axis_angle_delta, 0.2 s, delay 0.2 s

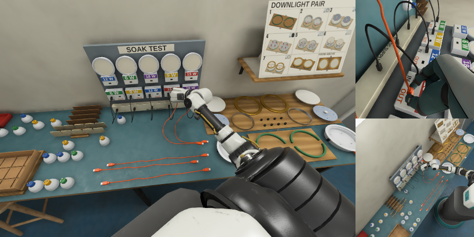R 579 -421 155, 73 -42 -55, 50 87 0, 3, tips 15 34 124, 16 59 126, 7 45 63, -10 43 56, -22 42 51. Base. Head -36 50. Camera 55 -50 717, 52 -38 -77, -59 -81 0

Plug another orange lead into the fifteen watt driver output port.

position: 0.1 -0.1 0.1; rotation: 0.67 -0.10 -0.74 3.4; gripper: 0.0; thumb: 0.1 0.8 -0.2; index: 0.1 -1.0 -0.3; ring: 0.0 0.0 0.0; little: 0.0 0.0 0.0
base: 0.0 0.0 0.0
